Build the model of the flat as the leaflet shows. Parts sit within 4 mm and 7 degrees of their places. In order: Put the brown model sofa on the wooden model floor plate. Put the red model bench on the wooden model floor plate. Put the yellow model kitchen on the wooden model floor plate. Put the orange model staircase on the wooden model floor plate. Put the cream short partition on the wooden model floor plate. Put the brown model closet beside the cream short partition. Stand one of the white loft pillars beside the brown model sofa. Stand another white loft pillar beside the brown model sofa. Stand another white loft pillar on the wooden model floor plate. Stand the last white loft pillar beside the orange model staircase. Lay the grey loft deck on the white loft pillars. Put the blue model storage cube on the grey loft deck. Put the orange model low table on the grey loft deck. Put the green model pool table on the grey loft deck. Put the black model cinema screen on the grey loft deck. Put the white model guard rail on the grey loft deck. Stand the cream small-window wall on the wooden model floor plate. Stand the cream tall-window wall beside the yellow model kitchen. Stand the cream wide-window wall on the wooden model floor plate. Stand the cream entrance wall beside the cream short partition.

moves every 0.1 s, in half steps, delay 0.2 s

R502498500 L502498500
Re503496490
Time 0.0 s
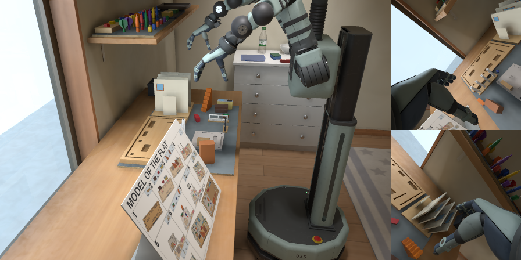C527 R503591641501600500402501517080t513490603i518589604m503590605r489590602e590528666 L513590525501600500598499482081t513510603i518411604m503411605r489410602e579524563

Re510488477
Re515484467
Re515486465
Re513488467
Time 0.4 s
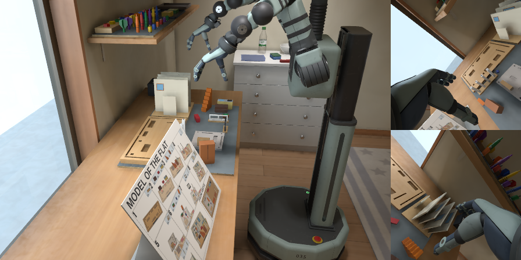C527 R503591641501600500402501517080t513490603i518589604m503590605r489590602e593526661 L513590525501600500598499482081t513510603i518411604m503411605r489410602e579524563

hold
hold
hold
hold
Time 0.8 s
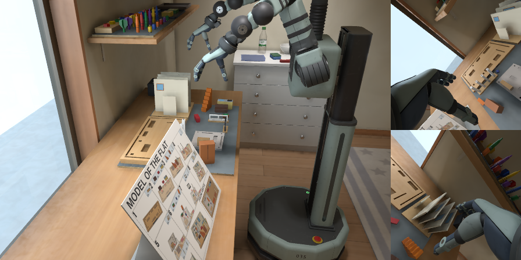C527 R503591641501600500402501517080t513490603i518589604m503590605r489590602e594524657 L513590525501600500598499482081t513510603i518411604m503411605r489410602e579524563

hold
R504498500
Rr500499500
Ri501500500m501500500r500483501
Ri502500500r501456489
Rm502500500r502448464
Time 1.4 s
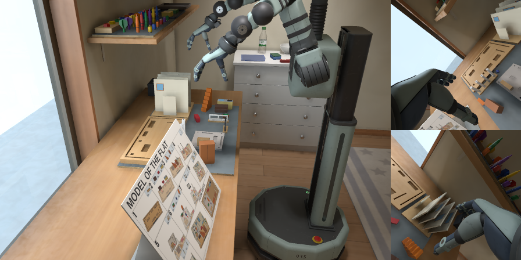C527 R503591641501600500402501517080t513490603i518589604m503590605r489589602e595524657 L513590525501600500598499482081t513510603i518411604m503411605r489410602e579524563

Rr502465456
Rr501488467
hold
Rr500500495
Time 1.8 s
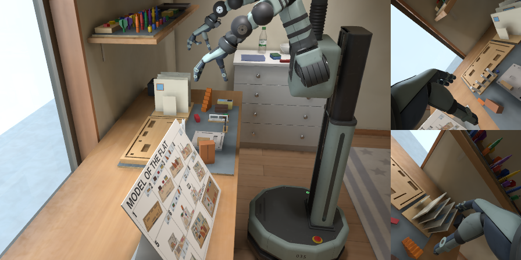C527 R503591641501600500402501517080t513490603i520589604m505590605r491534564e595524657 L513590525501600500598499482081t513510603i518411604m503411605r489410602e579524563

B500501500
B501508504
B502520511
B503534519
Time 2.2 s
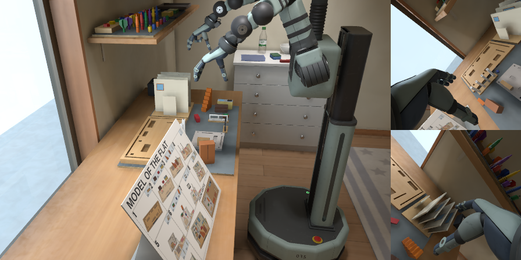C527 R503591641501600500402501517080t513489603i520589604m505590605r491533556e594524656 L513590525501600500598499482081t513510603i518411604m503411605r489410602e579524561

B504545525
B505553528
B505554529
B504551528
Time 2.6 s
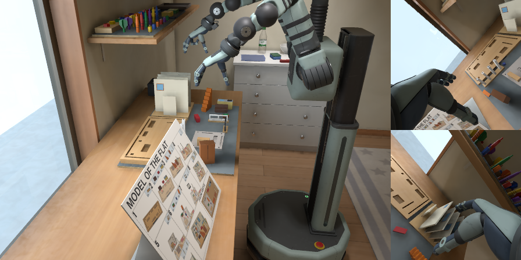C527 R496591617501600500401501511080t513489603i520589604m505590605r491533556e585524635 L513590502501600500599499488081t513510603i518411604m503411605r489410602e576524539

B503544524
B503533518
B502519510
B501509505
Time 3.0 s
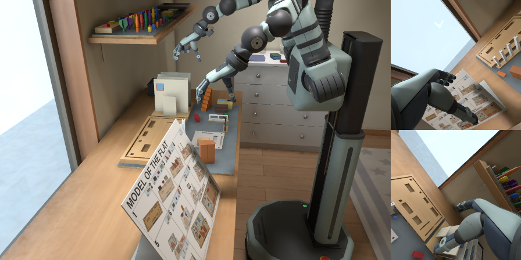C527 R490591584501600501400501504080t513489603i520589604m505590605r491533556e578524613 L515590471501600501600499495081t513510603i518411604m503411605r489410602e576524517

B503510506
B506522512
B510537518
B512548524
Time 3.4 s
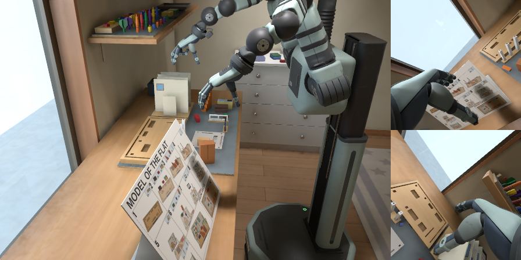C527 R488591579500600499400500501080t513489603i520589604m505590605r491533556e574524606 L516589466501600500600499498081t513510603i518411604m503411605r489410602e575524510

B513554527
B513553527
B512549525
B510539520
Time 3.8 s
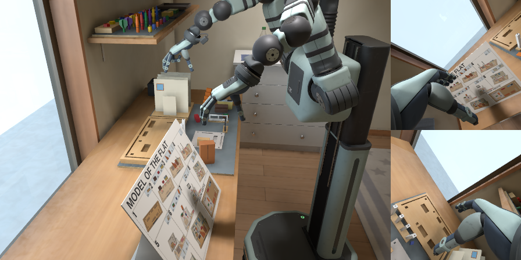C527 R481591544501600501400501494080t513489603i520589604m505590605r491533556e565524579 L517591433501600501600499505081t513510603i518411604m503411605r489410602e573524484

B507529515
B504515508
hold
hold
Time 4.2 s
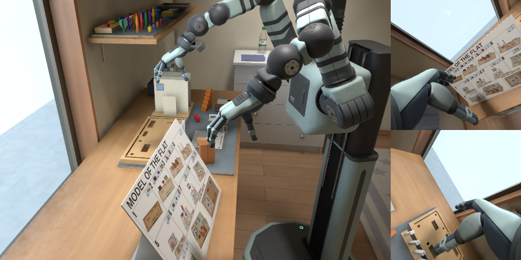C527 R478591521501600501401501488080t513489603i520589604m505590605r491533556e560524563 L520590413501600501599499511081t513510603i518411604m503411605r489410602e573524469

L503496510
hold
hold
hold
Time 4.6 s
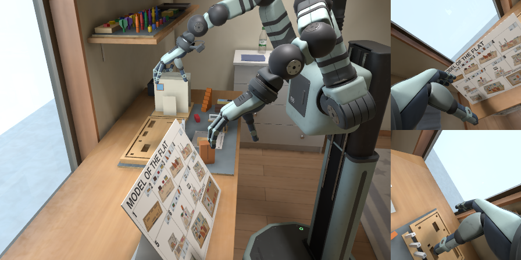C527 R478591523501600500401501488080t513489603i520589604m505590605r491533556e560524564 L520589415501600500599499511081t513510603i518411604m503411605r489410602e573524469

hold
hold
hold
E491499
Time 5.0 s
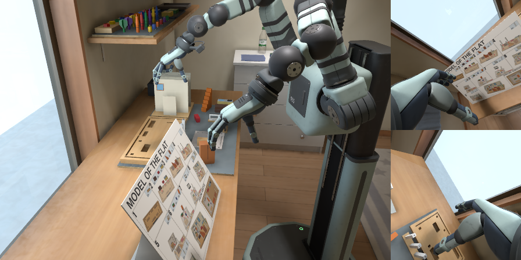C527 R477591521501600501401501488080t513489603i520589604m505590605r491533556e560524563 L520590413501600501599499511081t513510603i518411604m503411605r489410602e573524469

E469498
E437496
E404494
E376491
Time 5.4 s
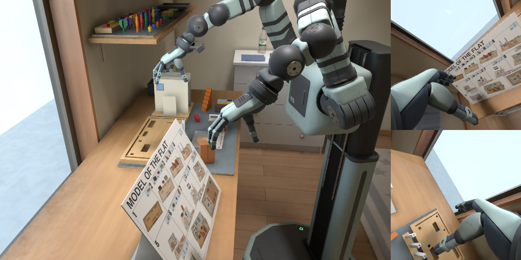C527 R477591521501600500401501488080t513489603i520589604m505590605r491533556e560524563 L520590413501600501599499511081t513510603i518411604m503411605r489410602e573524469

E360490
E357490
E369491
E391493
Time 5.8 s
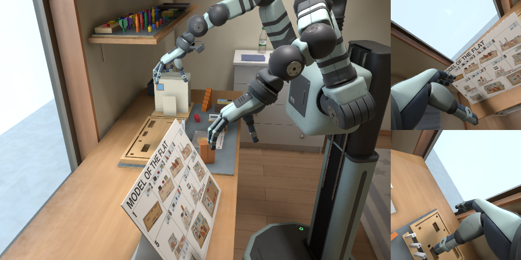C527 R477591521501600500401501488080t513489603i520589604m505590605r491533556e560524563 L520590413501600501599499511081t513510603i518411604m503411605r489410602e573524469

E424495
hold
hold
hold
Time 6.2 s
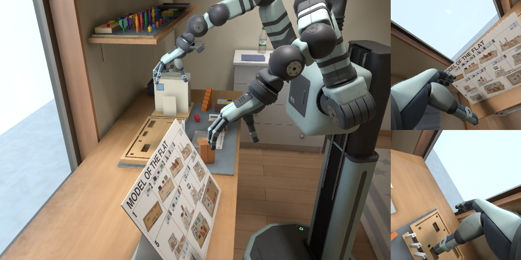C527 R477591521501600500401501488080t513489603i520589604m505590605r491533556e560524563 L520590413501600501599499511081t513510603i518411604m503411605r489410602e573524469

hold
hold
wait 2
Re502500490
Re513494475
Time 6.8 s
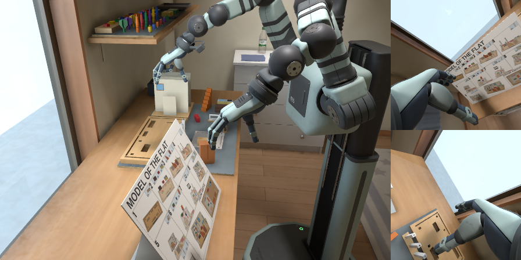C527 R477591521501600500401501488080t513489603i520589604m505590605r491533556e560524563 L520590413501600501599499511081t513510603i518411604m503411605r489410602e573524469

Re521492463
Re523494456
Re522498455
Re519500455
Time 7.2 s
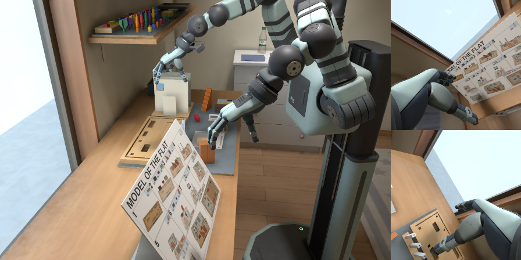C527 R477591521501600500401501488080t513489603i520589604m505590605r491533556e565522556 L520590413501600501599499511081t513510603i518411604m503411605r489410602e573524469

R505502506t500502501i500498501m500498500e516500460
R514512525501502502500t500504501i500496501e515498484
R523524548503502500500t500511503i500492502m500494501r500500498e515494508
R532536570503502500500t500502500i500499500m500499500r500501500 L503498503
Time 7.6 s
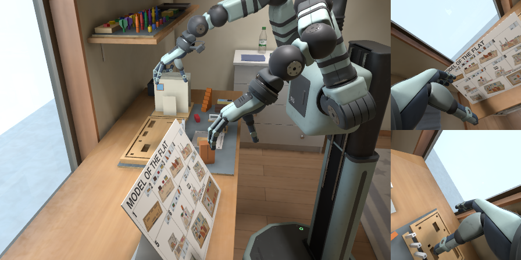C527 R478591522501600501401501488080t513491604i520588605m505589605r491533556e570522549 L520590413501600501599499511081t513510603i518411604m503411605r489410602e573524469

R538542584504504502500t500498500
R541546587506506500500r500500501
R541546584506504500500i500502500
R541546584506504500500
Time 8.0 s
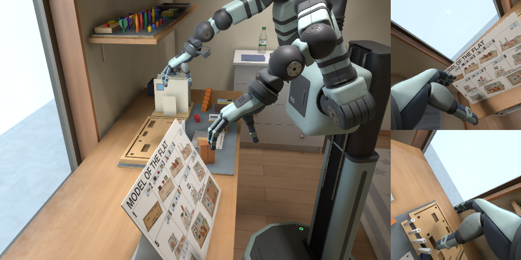C527 R485600538500600504400500491079t513494604i520585605m505587605r491534556e574519555 L520590413501600501599499511081t513510603i518411604m503411605r489410602e573524469

R539548585506504500500e503498500
R539548585506504500500e498500494
R541546584506506500500
R541546584504506499500
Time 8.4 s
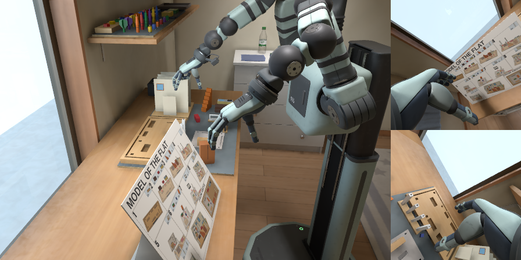C527 R493610556500600508400500494080t513493604i520587605m505587605r491534556e575519557 L520590414501600501599499511081t513510603i518411604m503411605r489410602e573524469

R541548587504504499500
R541548587506504500500
R541548584507506499500
R539548582507506499500
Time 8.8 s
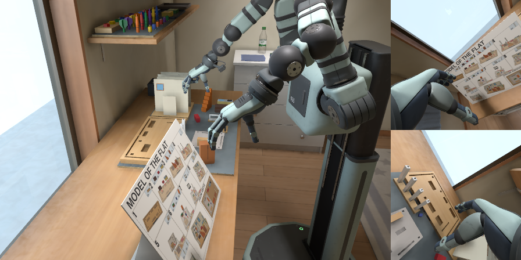C527 R501620575500599511400500498080t513493604i520587605m505587605r491534556e572519567 L520590413501600501599499511081t513510603i518411604m503411605r489410602e573524469

R541548584506504500500e475516556
R541548584506504500500e478520564
R539546582506506500500e476524561
R541548584506506500500e463528546
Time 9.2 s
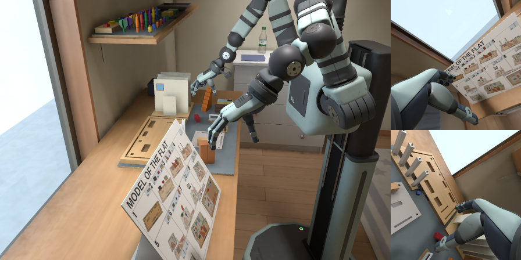C527 R510631593501599516400500501080t513493604i520587605m505587605r491534556e568522581 L520590413501600501599499511081t513510603i518411604m503411605r489410602e573524469

R539548582506504500500e451534535
R538548584507504499500e452540542
R539548585507504499500e473544563
R541548584506506500500
